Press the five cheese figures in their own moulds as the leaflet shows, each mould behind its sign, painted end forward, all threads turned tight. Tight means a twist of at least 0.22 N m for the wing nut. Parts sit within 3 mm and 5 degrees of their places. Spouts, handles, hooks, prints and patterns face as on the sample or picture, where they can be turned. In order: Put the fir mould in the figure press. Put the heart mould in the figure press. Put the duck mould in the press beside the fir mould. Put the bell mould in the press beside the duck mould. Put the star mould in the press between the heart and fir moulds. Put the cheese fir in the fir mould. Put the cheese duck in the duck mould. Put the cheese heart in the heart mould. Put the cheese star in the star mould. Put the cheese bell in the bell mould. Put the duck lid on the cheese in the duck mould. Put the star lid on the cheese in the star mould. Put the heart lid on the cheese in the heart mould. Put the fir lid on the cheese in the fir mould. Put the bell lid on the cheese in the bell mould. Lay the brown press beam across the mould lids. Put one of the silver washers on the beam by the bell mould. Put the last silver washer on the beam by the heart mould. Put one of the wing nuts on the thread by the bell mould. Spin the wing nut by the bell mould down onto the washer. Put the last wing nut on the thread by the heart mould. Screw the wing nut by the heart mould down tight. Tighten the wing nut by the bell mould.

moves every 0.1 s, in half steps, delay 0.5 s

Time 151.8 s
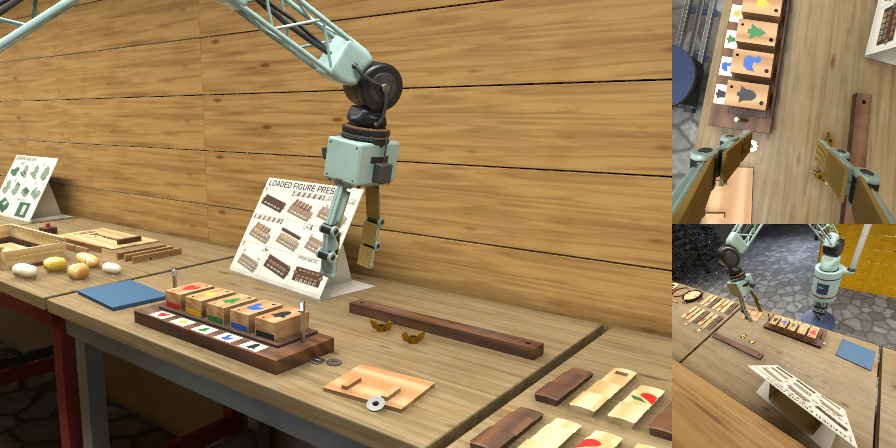C510 R511570562489599509566501575100e426437503

R591512517489502480500
R574518516490502483500
R548520510493500486500
R525518507
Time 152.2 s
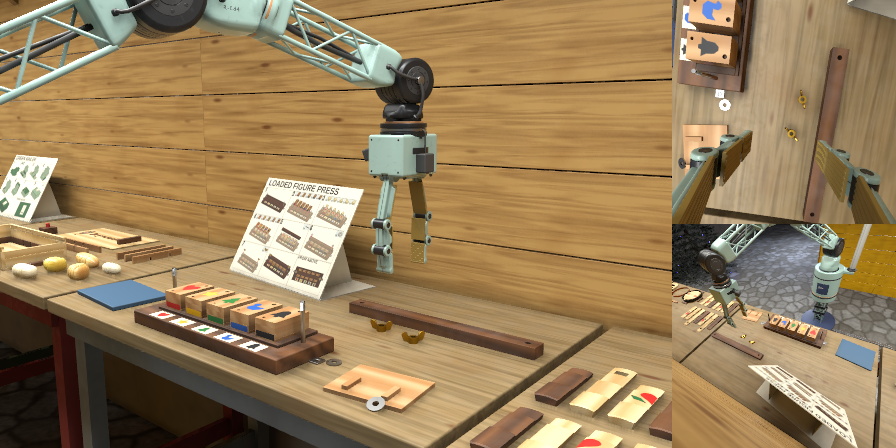C510 R537570567502600497567501575100e436458512

R512508503
hold
R502502501499500497500
hold
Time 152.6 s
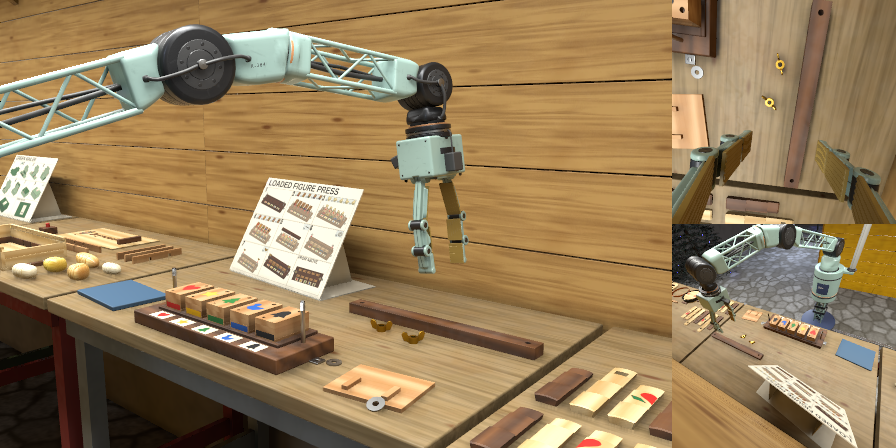C510 R556571570512599489567500574100e444484519

hold
hold
R497512507500500500460
R493526516500500500460
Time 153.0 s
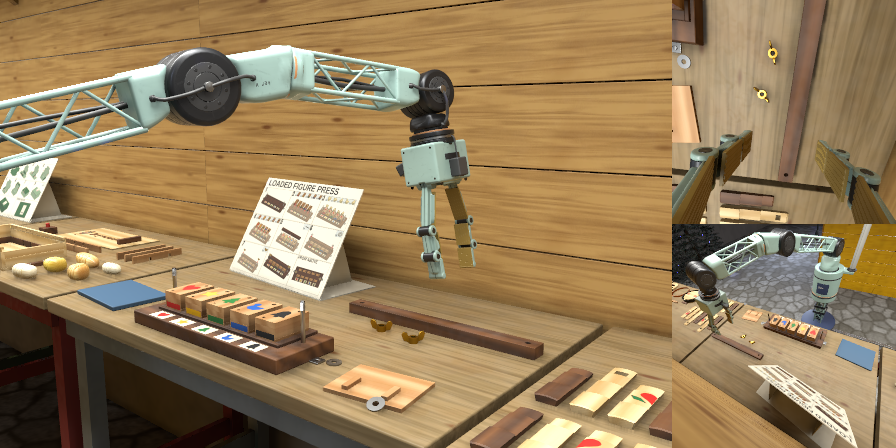C510 R559574571516598488567499574100e445489520

R486552531500500500460
R482570540
R481582548500498500465
R479578547
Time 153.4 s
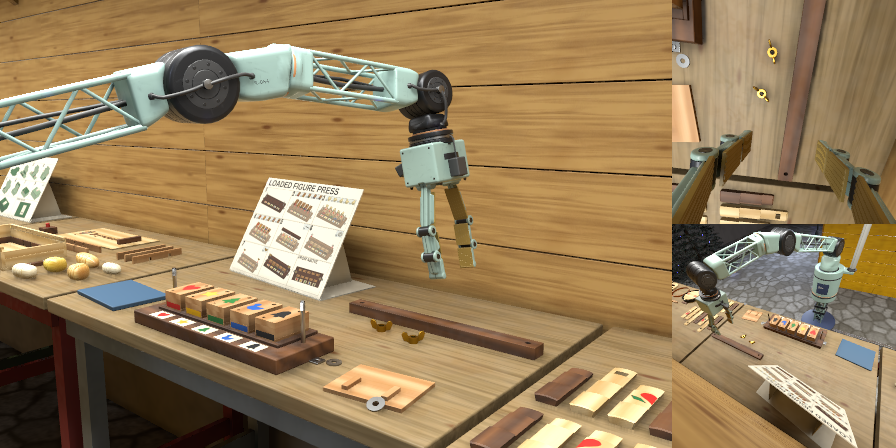C510 R559574571517598487567498574100e444488521

R484564537501500498500
R490550522
R498542510
R504542502
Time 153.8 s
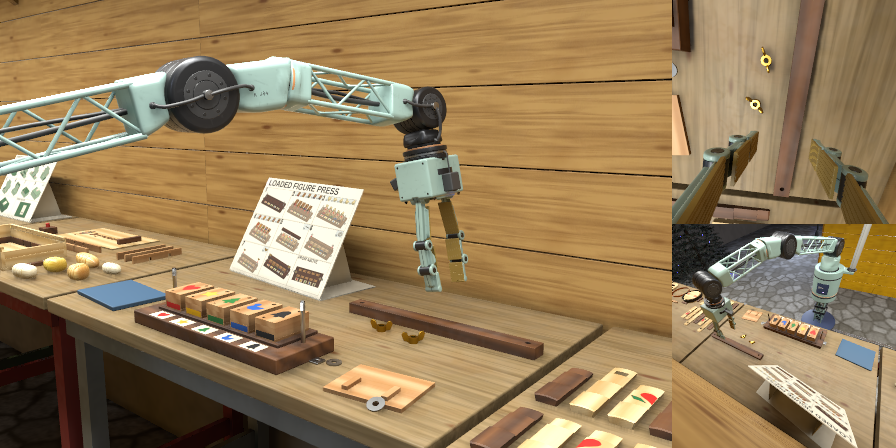C510 R557584577516598487567499574075e444493524

R506536496
R504526495
R503514499
hold
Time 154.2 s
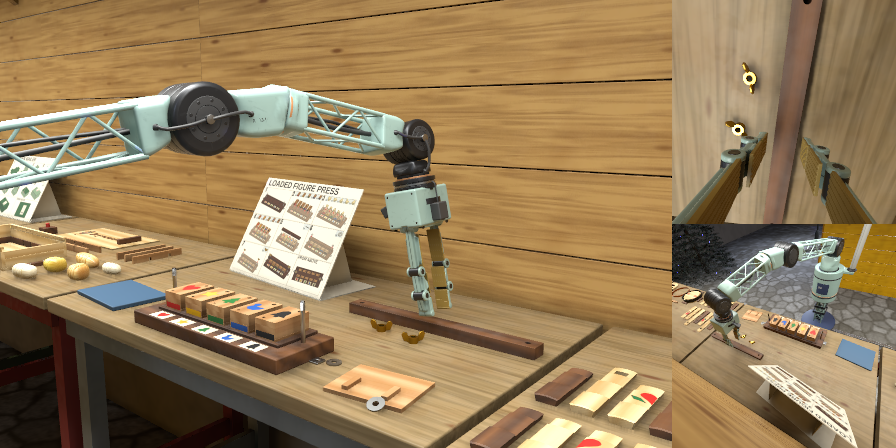C510 R553598585516598487567499574054e442502530

hold
hold
R500500500500500500477
hold
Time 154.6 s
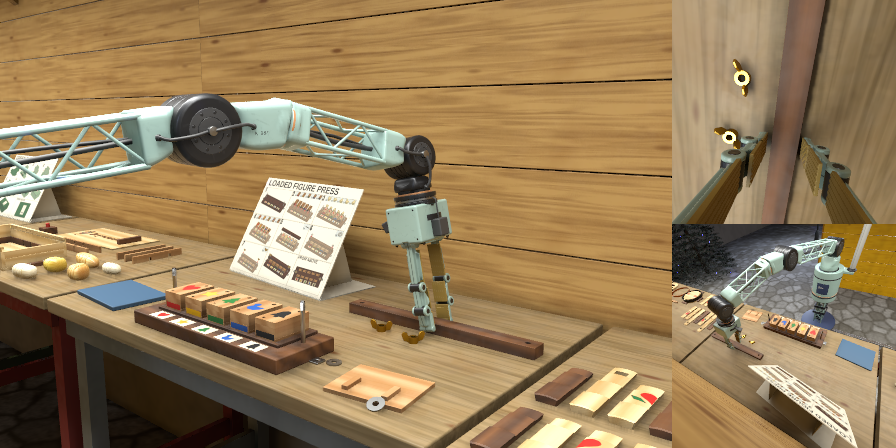C510 R554606584516598487567499574054e443506530

hold
hold
hold
hold
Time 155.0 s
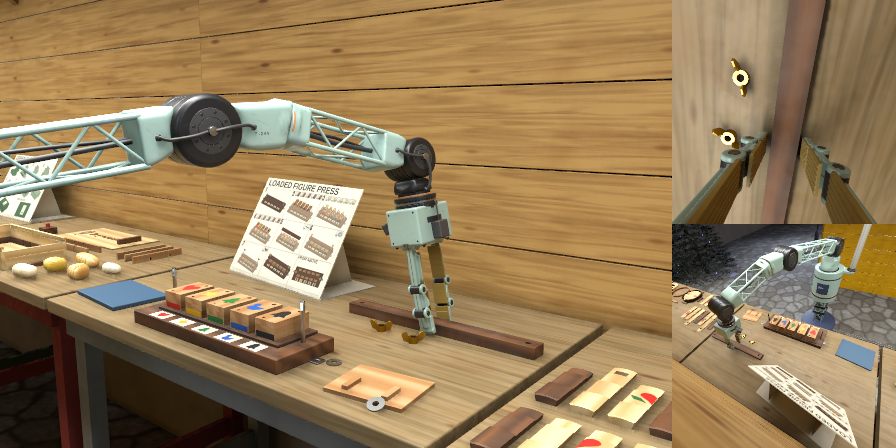C510 R554607584516598487567498574054e443506530

R500496500
R497486501
R490472502
R473460501
